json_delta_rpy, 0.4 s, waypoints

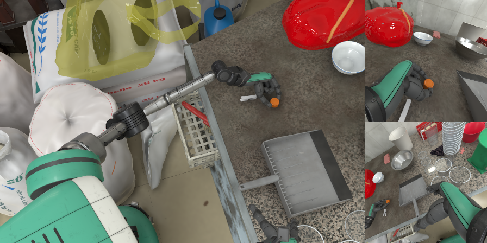R 577 -53 1037, 15 77 -62, 75 -49 -44, 96, tips 15 -12 123, 21 106 124, 4 106 125, -13 107 122, -28 104 102. L 774 341 785, 32 -69 -65, -91 -42 -1, 16, tips 15 -24 124, 15 -67 126, 6 -44 70, -10 -40 62, -21 -39 56. Camera 375 -148 2001, 6 38 -92, 96 -28 -5

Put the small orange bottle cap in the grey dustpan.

{"right": {"position": {"x": -0.4, "y": 0.0, "z": 0.3}}, "left": {"position": {"x": 0.3, "y": -61.4, "z": 60.4}, "rotation": {"roll": 0.0, "pitch": 0.0, "yaw": -3.6}, "grip": 0.01, "thumb": {"thumb_x": 0.3, "thumb_y": -5.6, "thumb_z": -1.0}, "index": {"index_x": 0.5, "index_y": 5.5, "index_z": -1.2}, "middle": {"middle_x": -0.1, "middle_y": 0.1, "middle_z": -1.1}, "ring": {"ring_x": 0.0, "ring_y": -0.9, "ring_z": -1.3}, "little": {"little_x": 0.2, "little_y": -0.5, "little_z": -0.8}}}
